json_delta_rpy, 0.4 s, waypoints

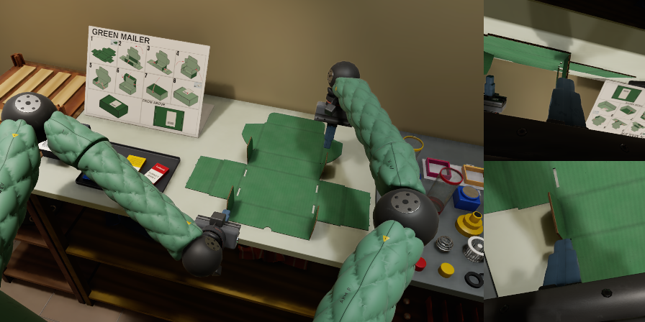R 982 -262 89, -33 -1 -95, -4 100 0, 0. L 654 -45 49, 90 4 -44, -4 100 0, 0. Base. Camera 44 -240 896, 68 18 -71, 29 -96 4

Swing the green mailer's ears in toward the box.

{"right": {"position": {"x": -5.8, "y": 0.5, "z": -12.2}, "rotation": {"roll": -0.1, "pitch": 1.7, "yaw": -0.4}, "grip": 0.25}, "left": {"position": {"x": 12.4, "y": 2.1, "z": -4.7}, "rotation": {"roll": 0.0, "pitch": -1.9, "yaw": -0.4}, "grip": 0.25}, "base": {"forward": -0.1, "left": 0.0, "turn_left": 0.0}}
